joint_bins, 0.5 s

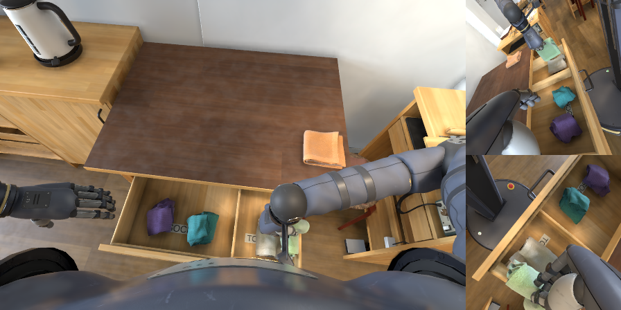R joints 54 37 -110 128 42 -82 19, 218 -149 849, -9 -63 -77, 10 76 -64, 4, tips 16 30 126, 21 50 126, 3 49 126, -12 47 122, -28 49 109. L joints 42 108 -86 129 126 -36 -93, 230 350 963, 0 0 -100, -18 98 0, 96, tips 15 22 118, 21 -115 119, 4 -115 120, -12 -116 116, -28 -113 96. Torso joints 804. Base. Head 0 62. Camera 114 0 1496, 47 0 -88, 0 -100 0

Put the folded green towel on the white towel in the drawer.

121 133 122 118 117 140 123 0 128 128 128 128 128 128 128 128 128 128 128 128 128 128 128 128 128 128 128 128 128 128 255 128 128 128 128 128 128 128 128 128 128 128 128 128 128 128 128 128 128 128 128 128
